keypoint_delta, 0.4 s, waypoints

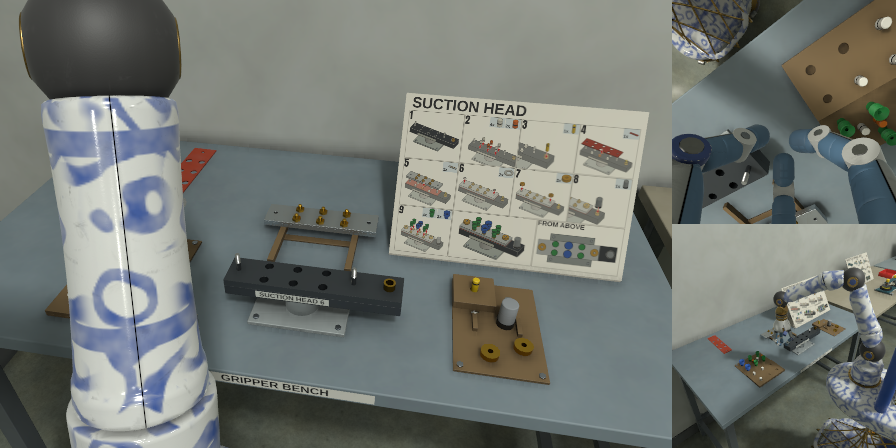R -261 483 620, 1 100 -1, -28 2 96, 17, tips 0 -22 145, 12 7 144, -12 7 144. Base. Camera 1494, 1 59 81, 100 -1 0

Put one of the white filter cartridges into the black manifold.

R439546537488500512509499493t500501501i503502502m497502501 B500500500
